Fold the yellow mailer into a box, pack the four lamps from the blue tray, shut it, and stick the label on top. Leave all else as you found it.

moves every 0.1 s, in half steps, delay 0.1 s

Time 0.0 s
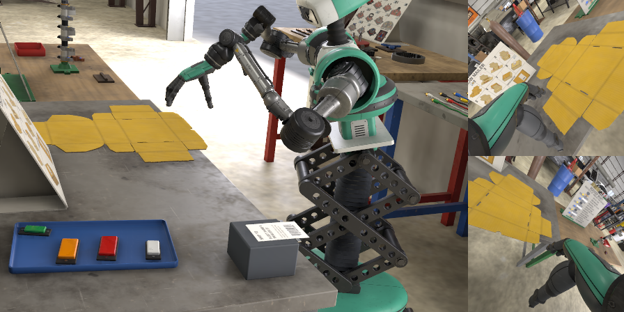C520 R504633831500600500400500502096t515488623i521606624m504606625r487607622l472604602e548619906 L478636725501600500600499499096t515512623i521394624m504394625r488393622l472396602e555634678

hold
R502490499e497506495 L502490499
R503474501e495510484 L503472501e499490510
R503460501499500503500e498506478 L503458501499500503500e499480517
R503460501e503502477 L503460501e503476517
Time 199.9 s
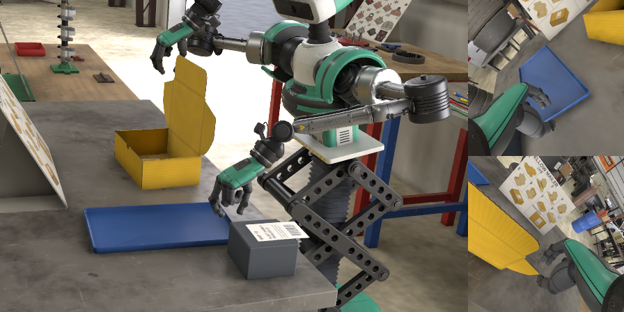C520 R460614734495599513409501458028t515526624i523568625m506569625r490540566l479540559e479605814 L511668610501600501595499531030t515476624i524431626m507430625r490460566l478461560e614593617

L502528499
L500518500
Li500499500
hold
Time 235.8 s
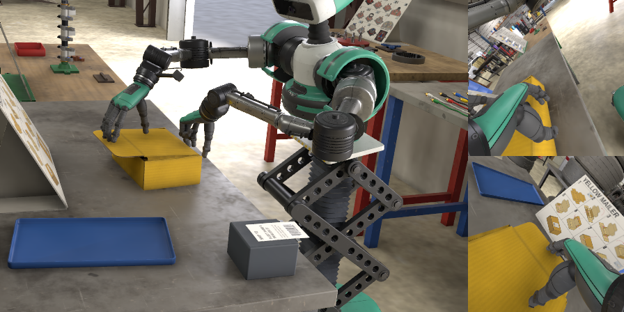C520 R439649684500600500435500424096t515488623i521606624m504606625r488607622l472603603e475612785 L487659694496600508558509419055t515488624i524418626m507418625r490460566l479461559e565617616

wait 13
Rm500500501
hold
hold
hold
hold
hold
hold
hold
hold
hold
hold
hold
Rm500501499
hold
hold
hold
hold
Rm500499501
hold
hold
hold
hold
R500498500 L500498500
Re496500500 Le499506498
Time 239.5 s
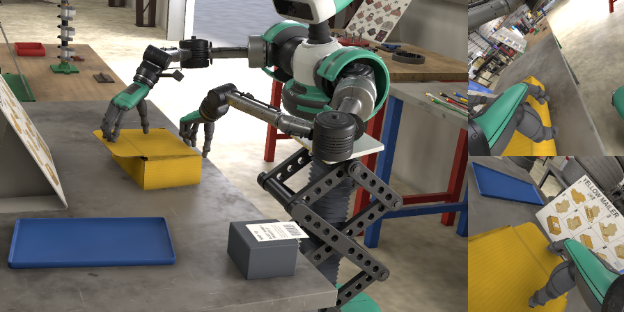C520 R439649684500600500435500424096t515488623i521606624m504607625r488607622l472603603e475611785 L487659694496600508558509419055t515488624i524418626m507418625r490460566l479461559e565617616

R500496500e491506501 L500496500e495514496
Re488518500 Le493522492
Re486524499 Le490526492
Re484528500 Le489530490
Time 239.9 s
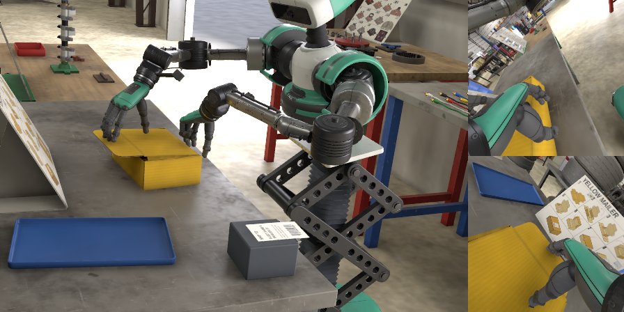C520 R439649684500600500435500424096t515488623i521606624m504606626r488607622l472603603e473615785 L487659694496600508558509419055t515488624i524418626m507418625r490460566l479461559e564621615

Re483528499 Le488532491
Re484528496 L500498500e486532492
R501498502e486526497 Le486530492
R503500501e486524497 L502500499e489526493
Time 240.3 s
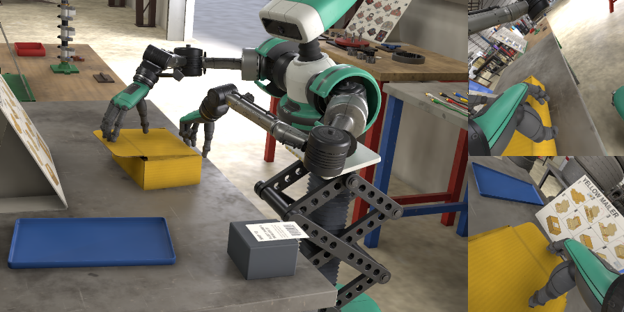C520 R439649684500600500435500424096t515488623i521606624m504606626r488607622l472603603e470621785 L487659694496600508558509419055t515488624i524418626m507418625r490460566l479461559e561628613

R500500500e491518496 L503500501e491520496
R500502500e495510496 L501502502e495512499
R502500499
L500500500
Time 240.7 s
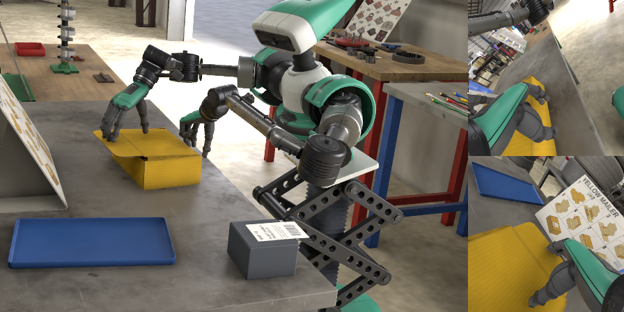C520 R439649684500600500435500424096t515488623i521606624m504606626r488607622l472603603e468623784 L487659694496600508558509419055t515488624i524418626m507418625r490460566l479461559e560631613

hold
hold
L500502500
hold
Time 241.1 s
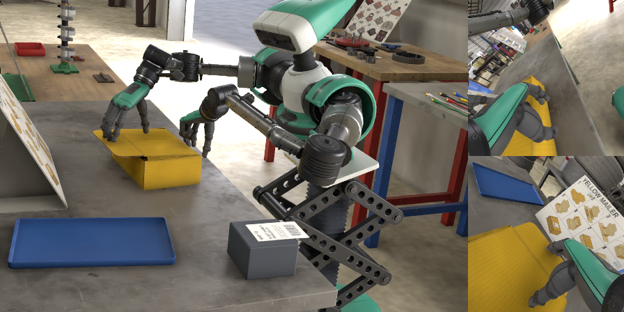C520 R439649684500600500435500424096t515488623i521606624m504606626r488607622l472603603e468623784 L487659694496600508558509419055t515488624i524418626m507418625r490460566l479461559e560631613

hold
Rm500501499
hold
hold
hold
hold
hold
Rm500500501
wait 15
Rm500499499
hold
L495504491498502501500
